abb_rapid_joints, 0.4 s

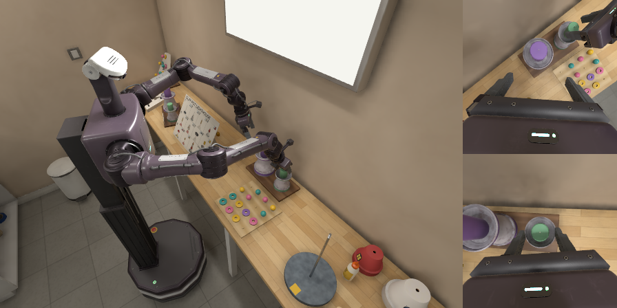R joints 95 17 -115 55 -45 9 108, 736 -108 163, 42 21 -88, 45 -89 0, 62. L joints 107 23 -101 81 -72 4 128, 619 61 282, 32 -13 -94, -37 -93 0, 110. Torso joints 788. Base. Camera 313 -858 1034, 15 72 -68, 97 -24 -4
T_ROB_R: MoveAbsJ [95.0,17.2,-114.6,54.6,-45.4,9.1,108.3], vmax, fine, tool0;
T_ROB_R: g_MoveTo 61.6;
T_ROB_L: MoveAbsJ [107.4,22.5,-100.7,80.7,-72.2,4.2,127.8], vmax, fine, tool0;
T_ROB_L: g_MoveTo 110.0;
Set_torso [787.6];
Set_base [0.0,0.0,0.0];

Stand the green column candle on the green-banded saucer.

T_ROB_R: MoveAbsJ [104.7,25.8,-113.4,70.3,-51.1,7.8,112.9], vmax, fine, tool0;
T_ROB_R: g_MoveTo 101.6;
T_ROB_L: MoveAbsJ [107.4,22.5,-100.7,80.6,-72.2,4.2,127.7], vmax, fine, tool0;
